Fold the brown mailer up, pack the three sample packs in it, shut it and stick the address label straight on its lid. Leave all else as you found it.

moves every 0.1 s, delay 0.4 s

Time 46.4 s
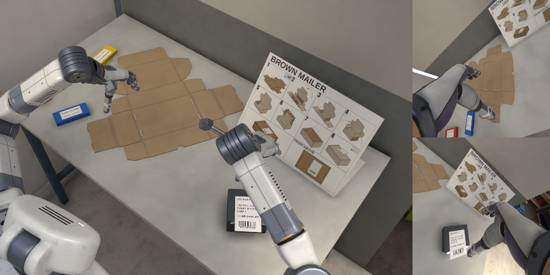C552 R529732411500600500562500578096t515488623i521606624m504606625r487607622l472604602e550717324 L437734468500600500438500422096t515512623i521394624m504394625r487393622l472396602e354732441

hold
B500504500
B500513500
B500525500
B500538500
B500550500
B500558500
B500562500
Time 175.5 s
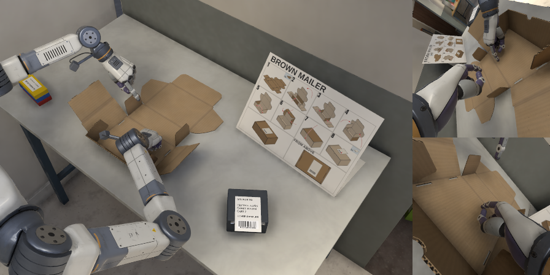C552 R447804471498600503531498595000t532578594i529614620m506540564r490538559l478538554e475754370 L430775518516597521421500561000t532422594i529390622m505460564r490462559l478463555e339730482

hold
Lt500502502i499501500
Lt499515515i496501501m500500502
Lt494544531i491502502m501499505r500500502l500500501
Lt489571529i490503502m501498507r500498505l501500501
Lt487568515i492504501m501499506r500499505l501499504
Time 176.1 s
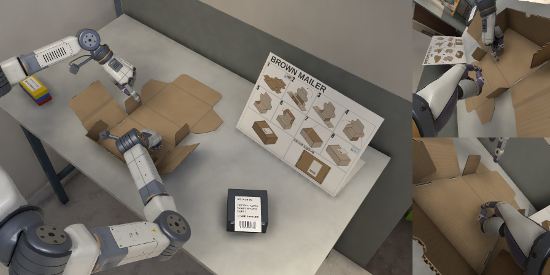C552 R448804471498600503531498595000t532578594i529614620m506540564r490538559l478538554e475754370 L430775518516596521421500561000t532422594i529390622m505460564r490462559l478463555e338730482

Lt488550500i495503501m500497506
Lt492526495m500498504r500500502
L501503503r500499501
Lr500499501l500499501
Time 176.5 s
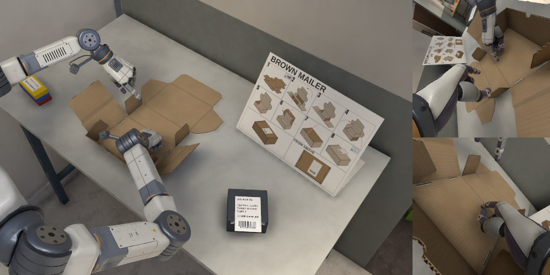C552 R447804471498600503531498595000t532578594i529614620m506540564r490538559l478538554e475754370 L430775518516596521421500561034t525475627i519392623m506459569r490461562l478463556e338730482

L502508504t499492501i499505502r500499501
L504518506t500491501r500499501
L506527508t500491501
L507532509t500494500i500504500
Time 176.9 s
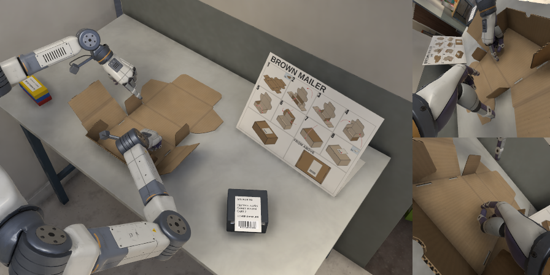C552 R447804471498600503531498595000t532578594i529614620m506540564r490538559l478538554e475754370 L430775518516596521421500561071t515511623i516394624m506456574r490461565l478461559e338730482

L507530509t500494500i500502500
L505525507t500494500
L504517506t500494500
Lt500494500i500496498
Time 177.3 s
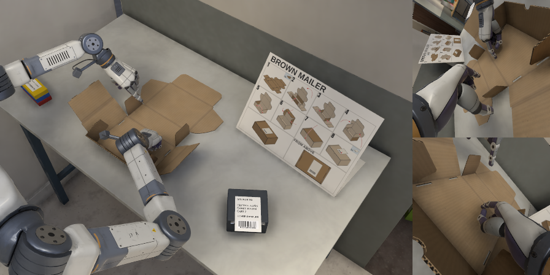C552 R447804471498600503531498595000t532578594i529614620m506540564r490538559l478538554e475754370 L431782519516597521421500561058t515502624i515401626m506456574r490460566l478461560e341732481

L502504503t500495500i500496498
Lt500495500i500491498
Lt500496500
Lt500496500
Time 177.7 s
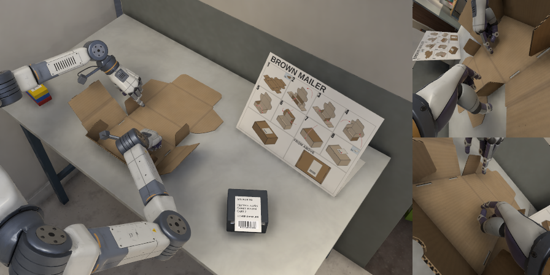C552 R447804471498600503531498595000t532578594i529614620m506540564r490538559l478538554e475754370 L432790521516597521421500561048t515495624i515407627m506456574r490460566l478461560e346735479

Lt500496500
hold
Lt500497500
hold
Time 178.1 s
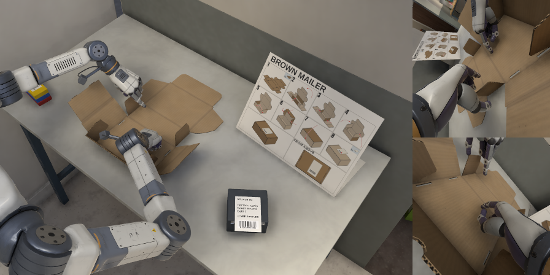C552 R447804471498600503531498595000t532578594i529614620m506540564r490538559l478538554e475754370 L432790521516596521421500561046t515489624i515400625m506456574r490460566l478461560e346735479

Lt500498500
Lt500503500
Lt500495500i500507502m500500499l501500499
Lt500498500i500503500m500500501l501500500
Lt500498500i500502500m500500501
Lt500499500i500499499m500500501
hold
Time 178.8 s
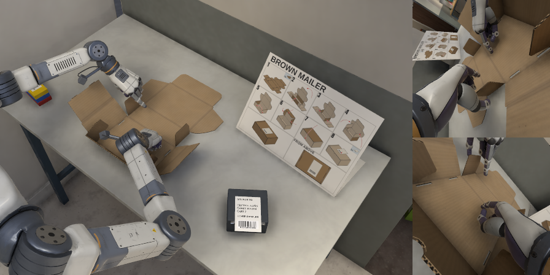C552 R447804471498600503531498595000t532578594i529614620m506540564r490538559l478538554e475754370 L432790521516596521421500561042t515485624i515400626m506456574r490460566l478461560e346735479

Li500496498m500500499
Lt500499500i500496498
Lt500498500i500491498
hold
Lt500497500i500498500
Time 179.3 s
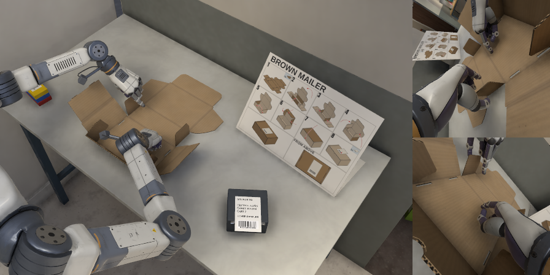C552 R447804471498600503531498595000t532578594i529614620m506540564r490538559l478538554e475754370 L432790521516596521421500561035t515482624i515407627m506456574r490460566l479461560e346735479

Lt501486497i500516502m500500498r500500498l500500498
Lt500498500i500502500m500500501r500500501l500501500
Lt500500501i500499498m500500501r500500501l500500501
Lt500503501i500495498r500500501l500500501
Li500501499
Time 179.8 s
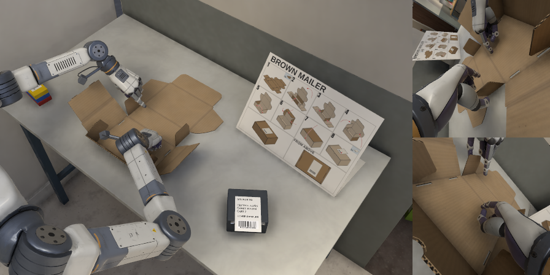C552 R447804471498600503531498595000t532578594i529614620m506540564r490538559l478538554e475754370 L432790521516596521421500561035t515479624i515402626m506456574r490460566l479461560e346735479

Lt500498500i500505500
Lt500498500i500505500
Li500505500
Lt500498500i500505500
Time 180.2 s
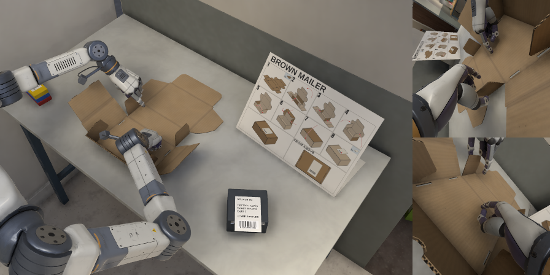C552 R447804471498600503531498595000t532578594i529614620m506540564r490538559l478538554e475754370 L432790521516596521421500561029t515476624i515406625m506456574r490460566l479461560e346735479

Li500505500
Lt500498500i500505500
Lt500498500i500505500
Lt500497500i500505500
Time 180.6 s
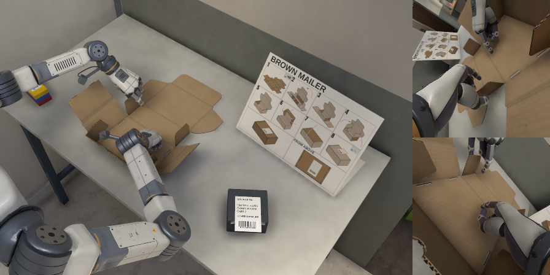C552 R447804471498600503531498595000t532578594i529614620m506540564r490538559l478538554e475754370 L432790521516596521421500561025t515474624i515412625m506456574r490460566l479461560e346735479

Li500505500
Lt500497500i500505500
Lt500497500i500505500
Li500505500
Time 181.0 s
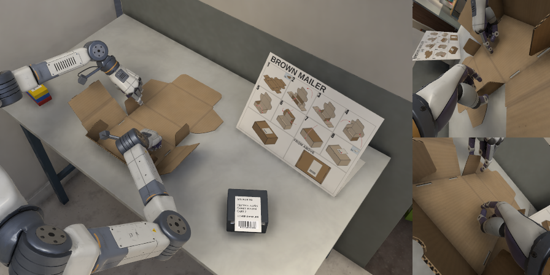C552 R447804471498600503531498595000t532578594i529614620m506540564r490538559l478538554e475754370 L432790521516596521421500561020t515472624i515418625m506456574r490460566l479461560e346735479

Lt500497500i500505500
Lt500497500i500505500
Lt500497500i500505500
Lt499497500i499505500
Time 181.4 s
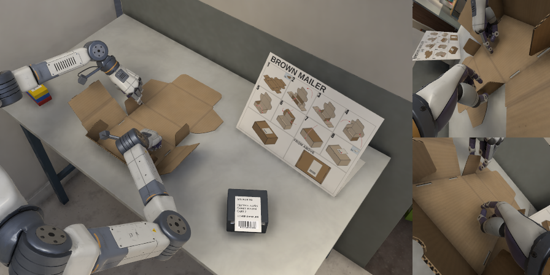C552 R447804471498600503531498595000t532578594i529614620m506540564r490538559l478538554e475754370 L432790521516596521421500561013t516469624i515424625m506456574r490460566l479461560e346735479

Lt499497500i499505500
Lt500496500i500505500
Lt500496500i501506500
Lt500496500i501506500
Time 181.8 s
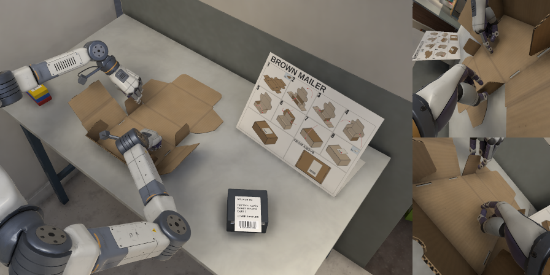C552 R447804471498600503531498595000t532578594i529614620m506540564r490538559l478538554e475754370 L432790521516596521421500561007t516465624i515430626m506456574r490460566l479461560e346735479

Lt500496500i501506500
Lt500496500i500506500
Li500506500
Li500506500
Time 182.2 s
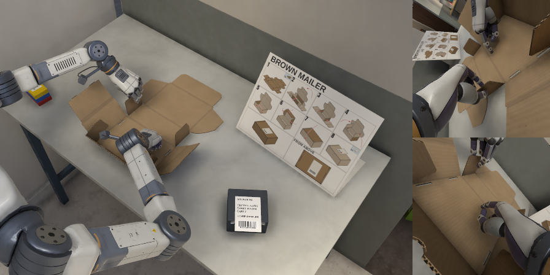C552 R447804471498600503531498595000t532578594i529614620m506540564r490538559l478538554e475754370 L432790521516596521421500561000t515461625i516436626m506456574r490460566l479461560e346735479

Lt500495498i501506498
Ri496464506 Lt502483493i503516493m500500497r500500498l500500498
Lt503472486i505525487r500500497l501500497
Lt504470484i506528485m500500497r500500497
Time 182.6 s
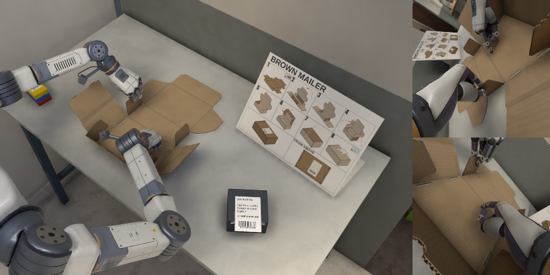C552 R447804471498600503531498595000t532578594i529614620m506540564r490538559l478538554e475754370 L432790521516596521421500561000t515458625i516442626m506456574r490460566l479461560e346735479

Ri497464506 L500501500i506528485m500500497r500500497l501499497
L498498497499498501500m500500497r500500497
L494496492498496501500m500500497r500500497l500500498
L491494488498495501500t504472485m500500497r500500497l500500498
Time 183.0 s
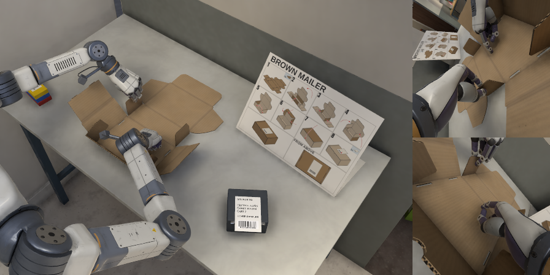C552 R447804471498600503530498595000t532578594i529613620m506540564r490538559l478538554e475754370 L432791521516596521421500561000t515456624i516444625m506456572r490460563l479461557e346735479

L489495483498494501500
L489496481497494502500i506529485m500500497r500499497l500499498e472499501
L491498479497494502500
L493502479497494501500m500500497l500499498
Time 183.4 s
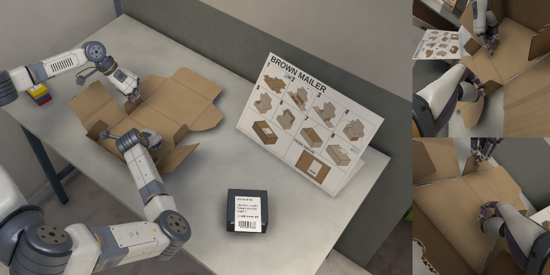C552 R447804471498600503530498595000t532578594i529613620m506540564r490538559l478538554e475754370 L431789519515597521419500558000t515456624i516444625m506456569r490460560l479460555e343736479

L494507478497493501500m500500497r499499499
L493511478496493502500
L494517480496494502500
Ri496470505 L496522482496495502500t506474487i506530484m500499499r500499499l500499499
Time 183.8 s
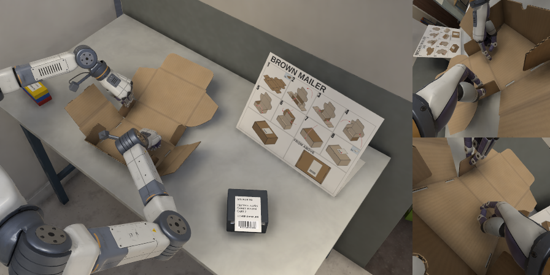C552 R447803471498600504530497595000t532578594i530608621m506540564r490538559l478538554e475754370 L426787511511597520414499550000t514455623i516444625m506456566r490459558l479459552e332736479

Ri495470505 L498525487497496502500
L499528494
Ri495470506 L499527500498499502500
Ri496470506 L499525504
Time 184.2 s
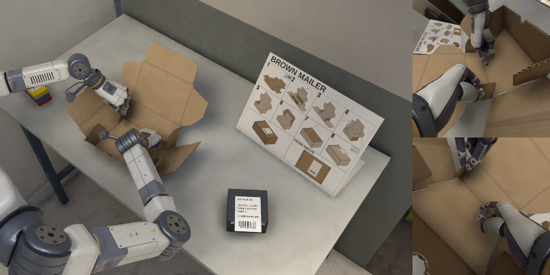C552 R447804471498600503530497595000t532578594i530609621m506540564r490538559l478538554e475754370 L424789501509598518409501541000t514454623i516443626m507456563r490458557l478459551e323738477

L498524507
hold
Lt501474486r500499500
Ri495468506
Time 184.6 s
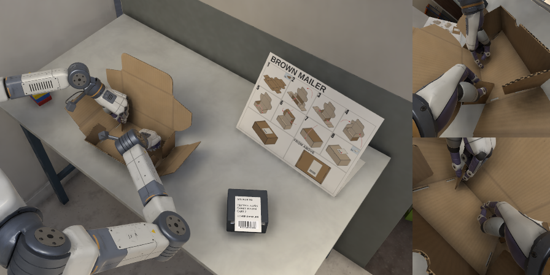C552 R447804470498600503530498595000t532578594i529612621m506540564r490538559l478538554e475754370 L424793498509598517408502539000t518454623i516443626m507454561r490458556l478458551e323740476

hold
R503521495i495467506
R503511495488500501500
R503495495 L496521509
R502478495491499500500i495468505e510484507
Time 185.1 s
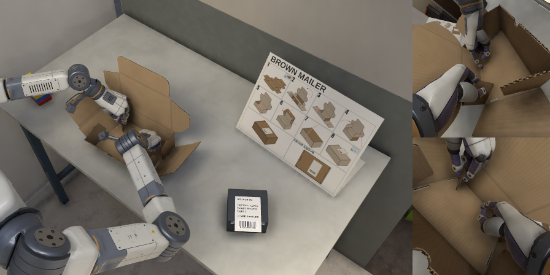C552 R447804470498600503530498595000t532578594i529612621m506540564r490538559l478538554e475754370 L424794497509598518408502539000t518454623i516443626m507454560r490457556l478458551e323741476

R502464497494499500500i497480501
R502454500497499500500i502510498
R504455496499500500500i504523497
R508459492i504523496
